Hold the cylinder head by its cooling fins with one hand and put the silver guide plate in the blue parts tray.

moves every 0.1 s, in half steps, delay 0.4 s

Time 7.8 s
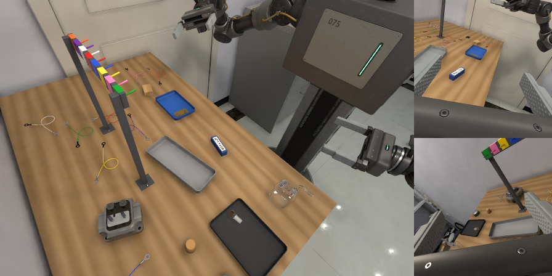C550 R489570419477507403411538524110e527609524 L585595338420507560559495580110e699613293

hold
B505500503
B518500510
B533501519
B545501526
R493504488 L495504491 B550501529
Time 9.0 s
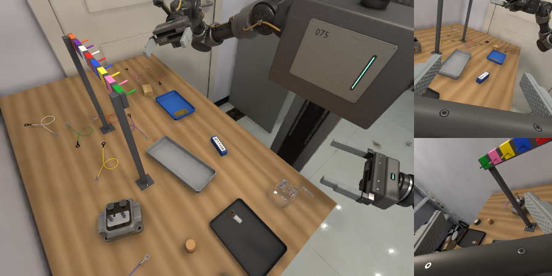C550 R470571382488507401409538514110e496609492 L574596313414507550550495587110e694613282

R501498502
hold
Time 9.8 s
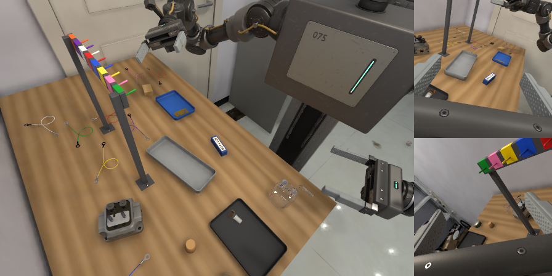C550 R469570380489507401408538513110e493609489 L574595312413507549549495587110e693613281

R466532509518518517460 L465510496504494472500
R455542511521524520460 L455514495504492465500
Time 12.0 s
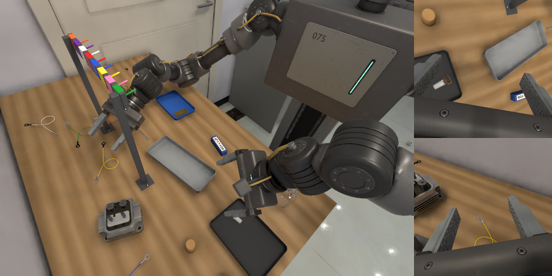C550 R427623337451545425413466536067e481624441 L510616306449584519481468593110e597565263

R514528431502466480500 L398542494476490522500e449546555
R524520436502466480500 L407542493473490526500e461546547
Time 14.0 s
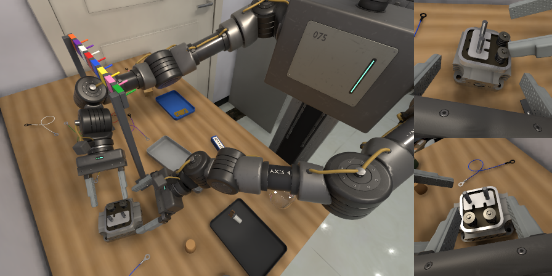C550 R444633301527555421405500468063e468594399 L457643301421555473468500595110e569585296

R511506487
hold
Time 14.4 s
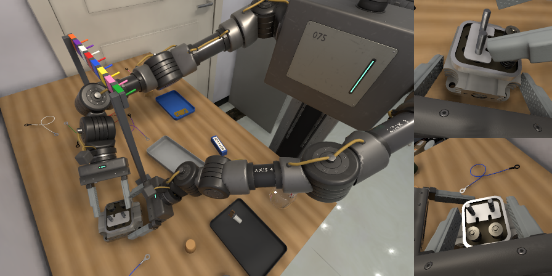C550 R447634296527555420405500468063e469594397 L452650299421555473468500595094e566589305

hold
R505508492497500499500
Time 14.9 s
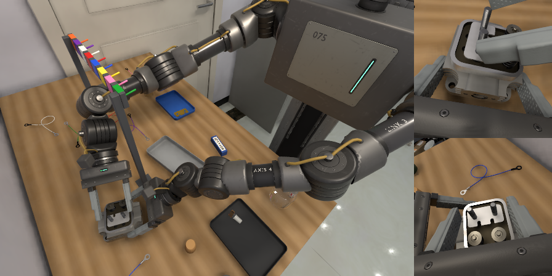C550 R448635295526554420405500468063e469594396 L452650299420555473468500595094e566589305

R503516493497500499500
R501512497e499500503
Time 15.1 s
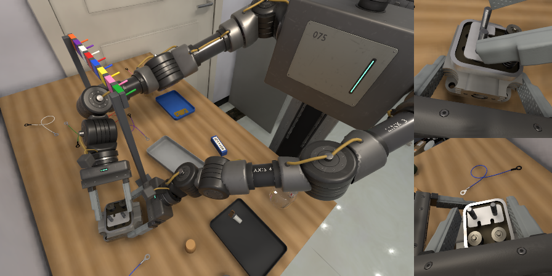C550 R448636294527554420405500468063e470595395 L452650299420555473468500595094e566589305

R500508500
hold
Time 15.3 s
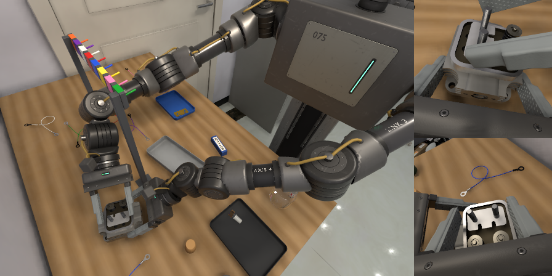C550 R449637293527552419405500468063e471595394 L452650299420554473468500595094e566589305

hold
R500500500500500500481
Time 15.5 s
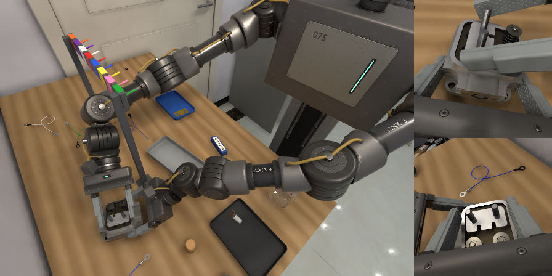C550 R449639292527551419405500468063e471595394 L452650299420554473468500595094e566589305

hold
hold
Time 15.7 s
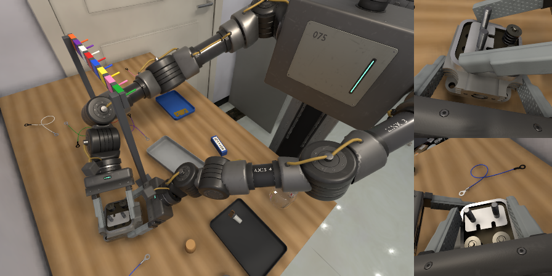C550 R449640292527551419405500468063e470595394 L452650299420554473468500595094e566589305

hold
hold
hold
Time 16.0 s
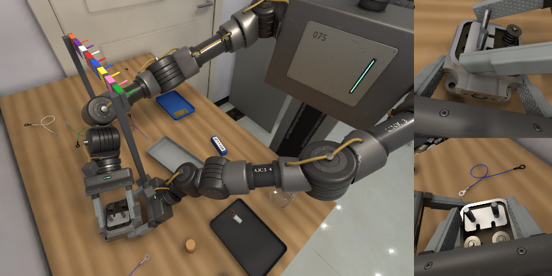C550 R449640292527551419405500468057e470595394 L452650299420554473468500595094e566589305

R500492500
R500484500
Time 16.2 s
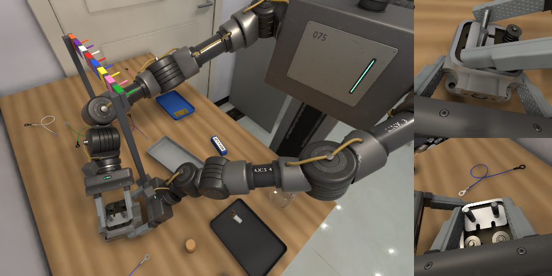C550 R449640292527551419405500468054e470595394 L452650299420554474468500595094e566589305

R500476500
R500472500 L500500500500500500500
R500466500
R502466499
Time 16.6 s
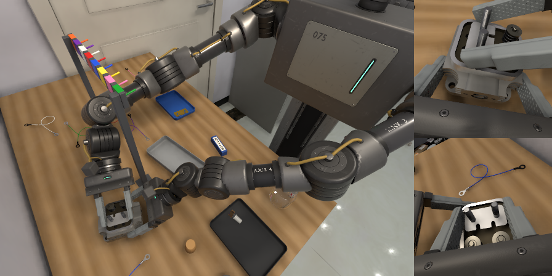C550 R449639292527551419405500468054e470595395 L452650299420554474468500595094e566589305

R500476500
hold
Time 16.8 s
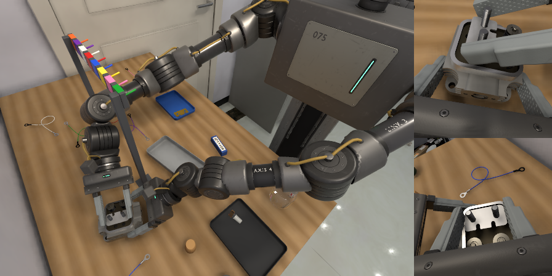C550 R449636292527552419405500468054e470594395 L452650299420554474468500595094e566589305

hold
hold
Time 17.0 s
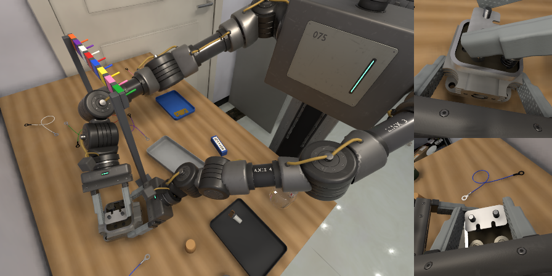C550 R449633292527551419405500468054e469593396 L452650299420554474468500595094e566589305

hold
R484496508
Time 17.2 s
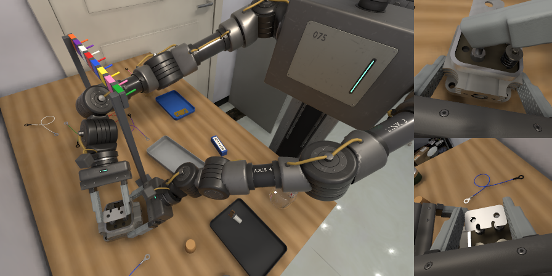C550 R449631292527551419405500468054e469592396 L452650299420554474468500595094e566589305

R467494518
R458502542
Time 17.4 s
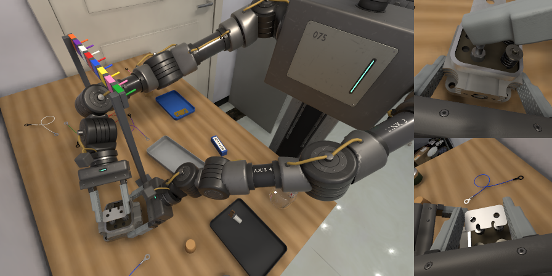C550 R449631292527551419405500468054e469592396 L452650299420554474468500595094e566589305

R461516563500504500500
R465522573500516500500
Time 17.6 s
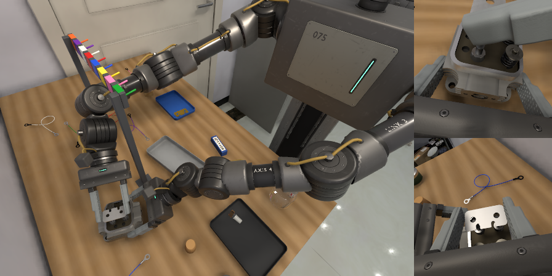C550 R448631292527551419405500468054e468592396 L452650299420554474469500595094e566589305

R466520575497530499500
R469516575496538500500
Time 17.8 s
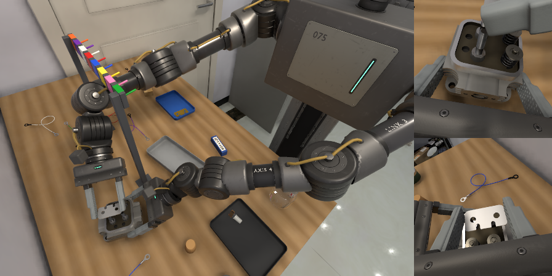C550 R444630296527551419405500468054e467589397 L452650299420554474469500595094e566589305

R472516580496542500500e525582621
R474512588496542500500e532572618
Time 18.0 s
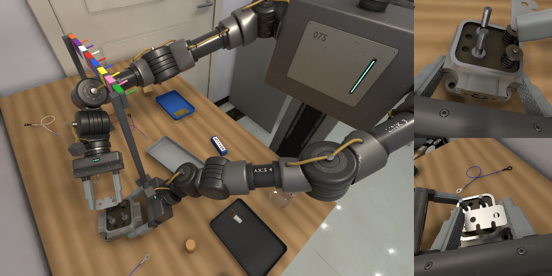C550 R440633303524552418404500472054e466594405 L452650299420554474469500595094e566589304

R479510597496540500500
R485506605496540500500
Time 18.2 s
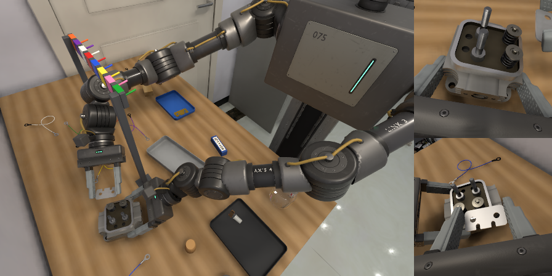C550 R437635311513551415401500485054e466602418 L452650299420554474468500595094e566589304

R492500613496538500500
R499494618497536499500
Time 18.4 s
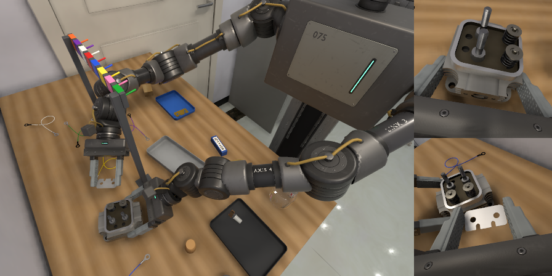C550 R434636320500550413400499500054e469609430 L452650299420554474468500595094e566589305

R506490618498532501500
R513486617500526500500
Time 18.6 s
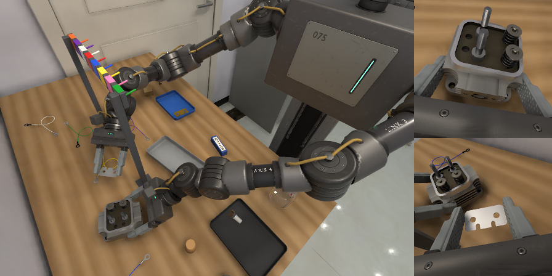C550 R432637330487549414401499514054e473614442 L452650299420554474468500595094e566589305

R518484618500520500500e539466617
R521486616502514499500e540456612
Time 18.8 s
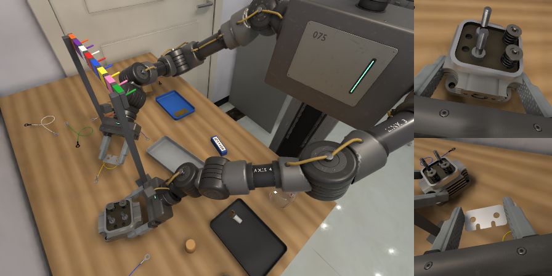C550 R432636343476548415404500527054e477615455 L452650299420554474468500595094e566589305

R528490614502510499500
R534494613503504498500
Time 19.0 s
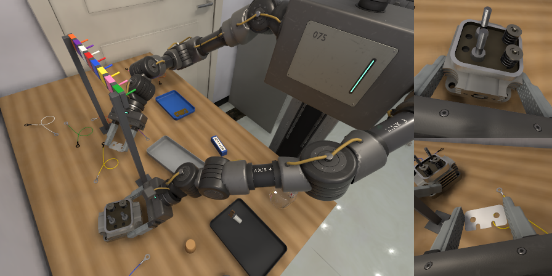C550 R433635355468548418407499536054e480613468 L452650299420554473468500595094e566589305

R541498609503500498500e561450596
R544502607505496497500e575470585
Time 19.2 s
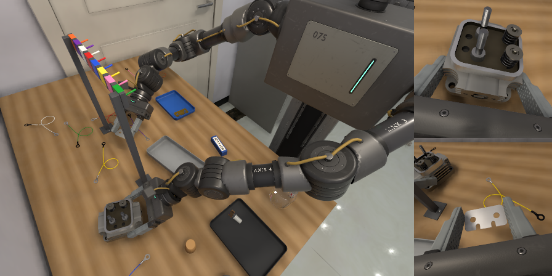C550 R435633367463548420409499541054e485608479 L451650299420554474468500595094e566589305

R551510607506490499500e589486577
R557516606506484499500
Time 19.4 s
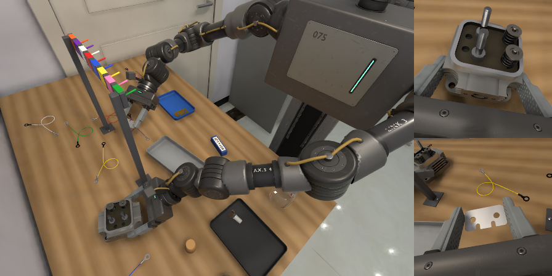C550 R439632378462549421410500543054e489602491 L451650299420554473468500595094e566589305

R562520602508480498500
R566524600510476496500e589506542
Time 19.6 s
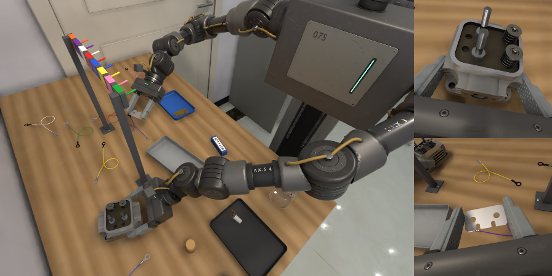C550 R443632389463550422409500542054e497598500 L451650299420554473468500595094e566589305

R567528595509472495500e586526525
R561534585505476497500e577530514
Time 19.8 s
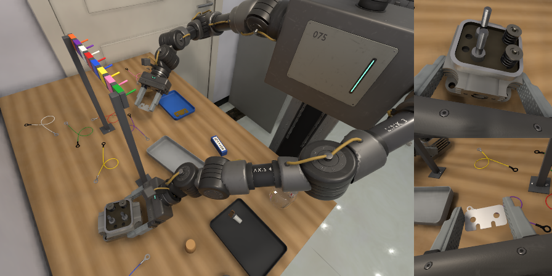C550 R449633399467552421407499538054e506597507 L451650299420554473468500595094e566589305

R551536572502484496500e567530506
R536540551e552526501
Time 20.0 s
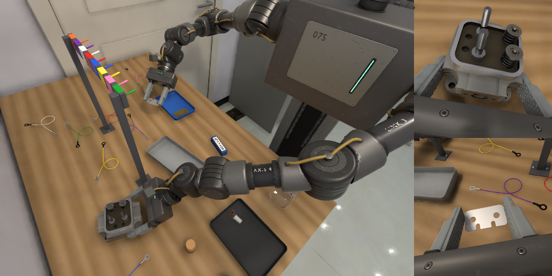C550 R456635409474555420405499530054e515597511 L451650299420554473468500595094e566589305

R524540532e537520499
R513528518502498499500e519510500
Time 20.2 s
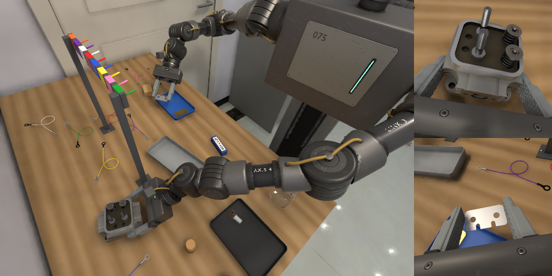C550 R462638418482557420402499522054e523600513 L451650299420554473468500595094e566589305

Re507504500
hold
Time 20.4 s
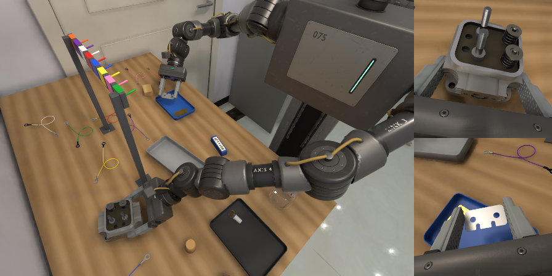C550 R466641424484557419402500519054e529602513 L452650299420554473468500595094e566589305

hold
R500514500
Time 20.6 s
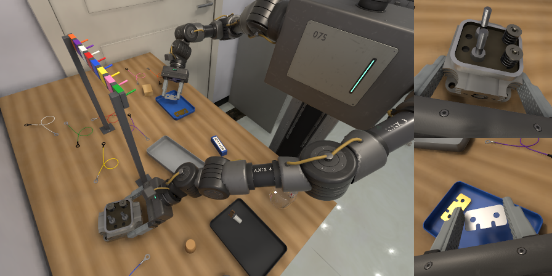C550 R467645426485557419402500518054e531603514 L452650299420554473468500595094e566589305

R500528500
R502532499
R502528499
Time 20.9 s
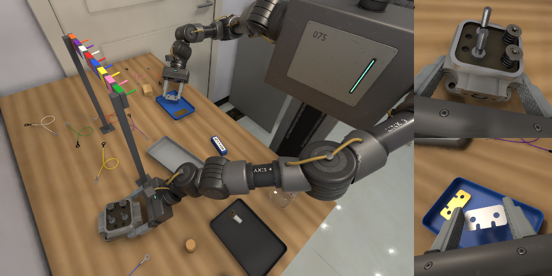C550 R468645426485558420402500518054e531603513 L452650299420554473468500595094e566589305

R500520500
R500514500
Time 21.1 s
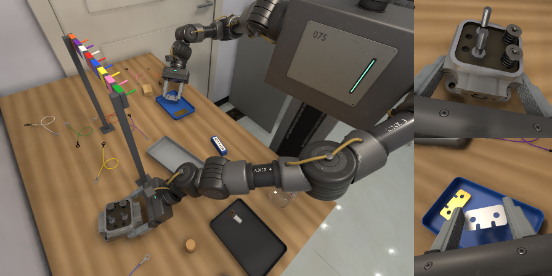C550 R468647426485558420402500518054e531605513 L452650299420554474468500595094e566589305

hold
R500502500
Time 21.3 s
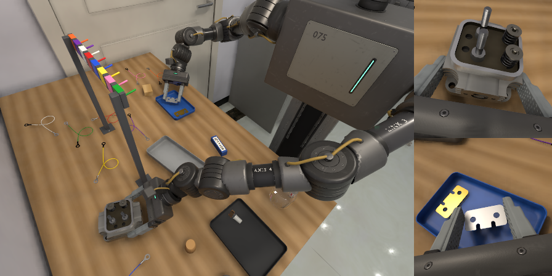C550 R468650426485558420402500518054e532606512 L452650299420554473468500595094e566589305

hold
hold
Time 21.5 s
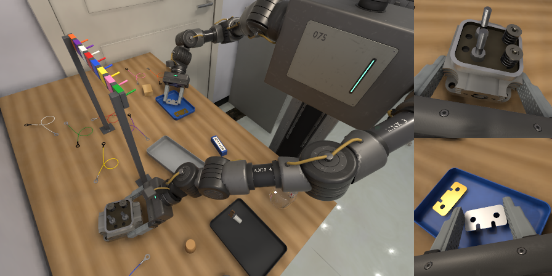C550 R468652426485558420402500518054e532606512 L452650299420554473468500595094e566589305

R500500500500500500511
hold
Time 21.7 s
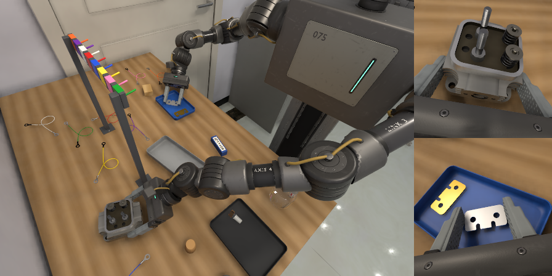C550 R468652426485558420402500518054e532607512 L452650299420554473468500595094e566589305

hold
hold
L499500498500500500516
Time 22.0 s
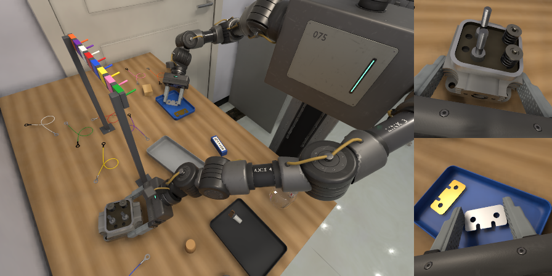C550 R468652426485558420402500518054e532607512 L452650299420554473468500595094e566589305

hold
L500502500
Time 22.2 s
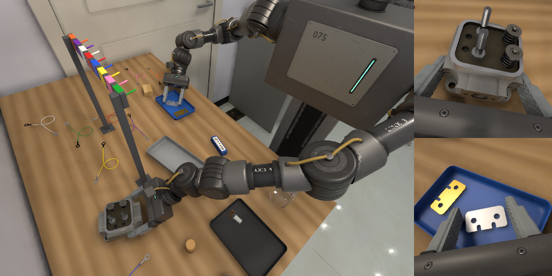C550 R468652426485557420402500518065e532607512 L452650299420554473468500595094e566589305

hold
R502490499 L507492503
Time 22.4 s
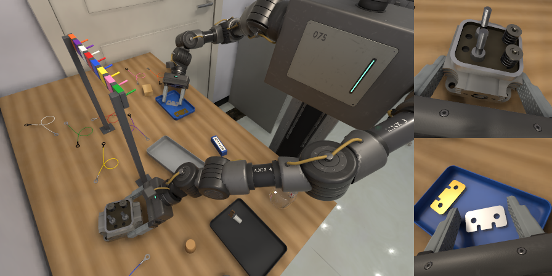C550 R468652426485558420402500518065e532607512 L452650299420554473468500595099e566589305

R500472500 L518478506
R500450500 L531460509
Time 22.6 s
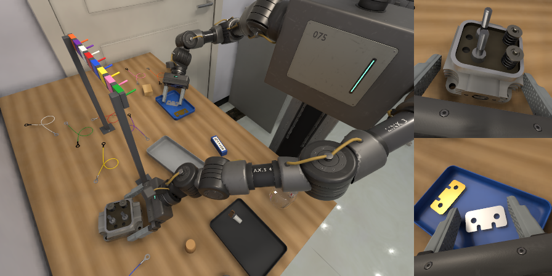C550 R468652426485558420402500518065e532607512 L451650299420554473468500595110e566589305

R501434502e499490505 L541446510
R503426505e499496503 L545430512
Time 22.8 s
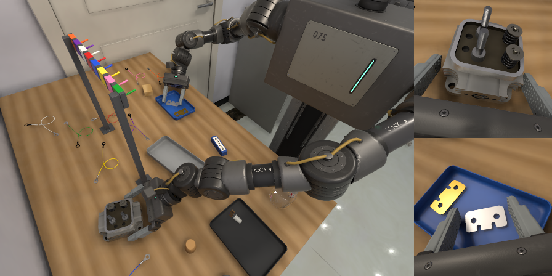C550 R468652426485558420402500518065e532606512 L452650299420554474469500595110e566589304

R502424508e498494504 L543418513
R502432511e494496501 L539412514
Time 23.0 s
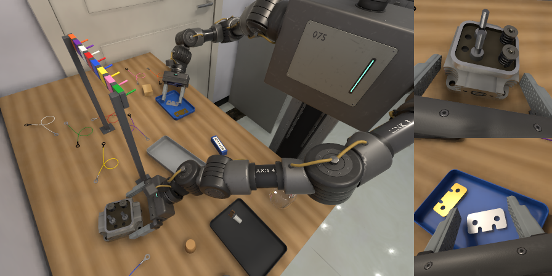C550 R467647426485558420402500518065e531604513 L455646300420554473468500595110e568587299

R502442511e495500499 L532414511
R501460509 L526426508
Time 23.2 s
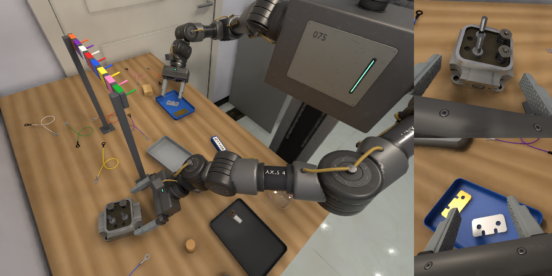C550 R468640427485558420402500518065e531604513 L459640302420554473468500595110e571583292

R502480503 L518440506
L511458503
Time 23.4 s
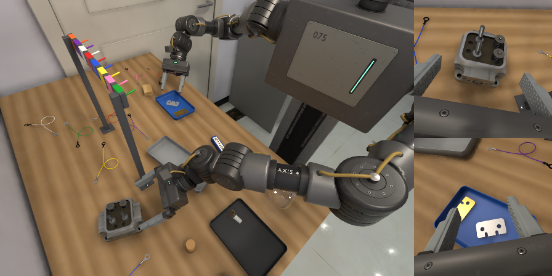C550 R468633428485558420402500518065e531603514 L463631303420554473468500595110e573579287

hold
hold
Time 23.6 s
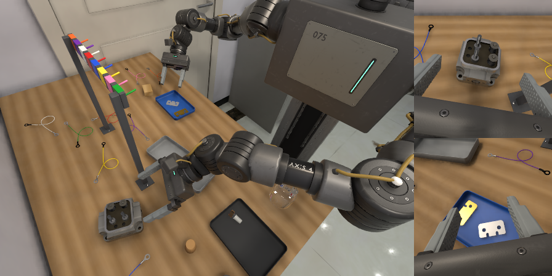C550 R468628429485558420402500518065e530603514 L466623304420554474469500595110e575575284

L500500500
hold
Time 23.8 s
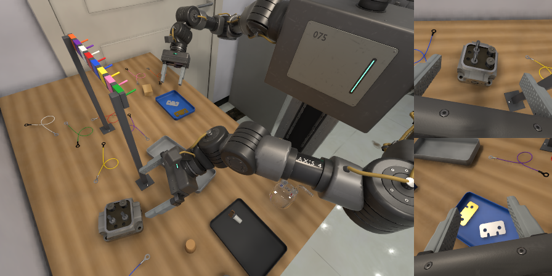C550 R468627429485558420402500518065e530603514 L467618304420554474469500595110e575573283

hold
hold
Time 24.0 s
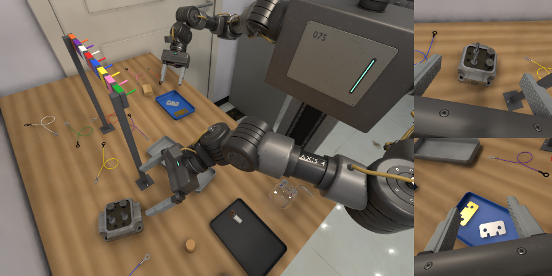C550 R468627429485558420402500518065e530603514 L468618304420554473468500595110e575573283

hold
hold
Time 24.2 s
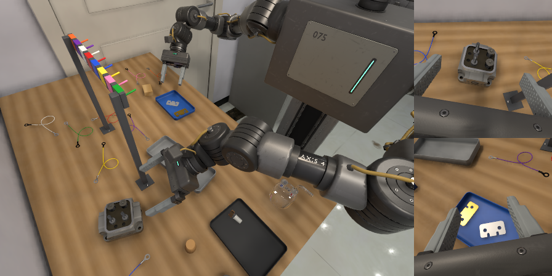C550 R468627429485558420402500518065e530603514 L468618304420554474468500595110e575573283

hold
hold
